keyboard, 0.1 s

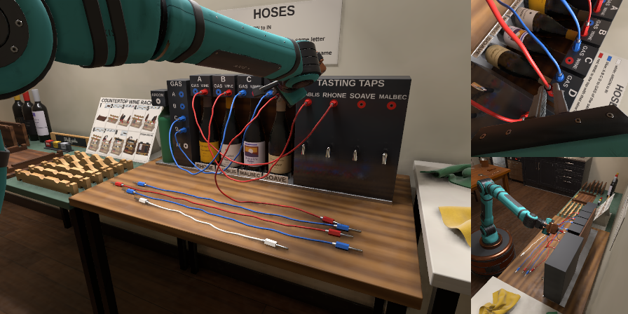R 125 111 885, -6 40 91, -57 -77 30, 15. Camera 427, -1 32 95, 100 3 0

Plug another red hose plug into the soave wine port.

> d3 w5 x14
